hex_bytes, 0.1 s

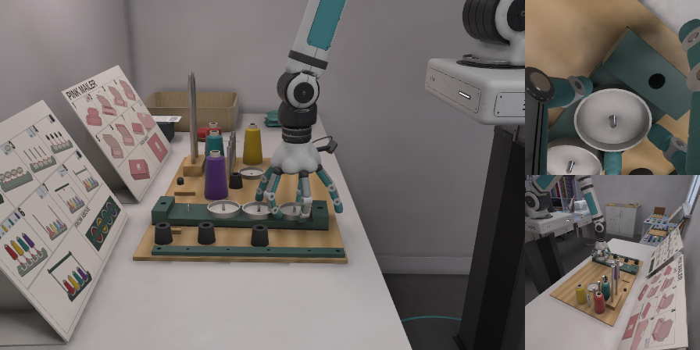R 71 428 953, 0 100 0, -33 0 -94, 68, tips 0 -42 147, 89 -29 145, 25 35 147, -24 35 147, -89 -29 145. Base. Camera 471, 0 35 94, 100 -1 0

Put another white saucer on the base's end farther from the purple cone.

7CE7C47757FB7F586483A8007DA8008467E67DA8158168007E88198007B87E57D9800800800
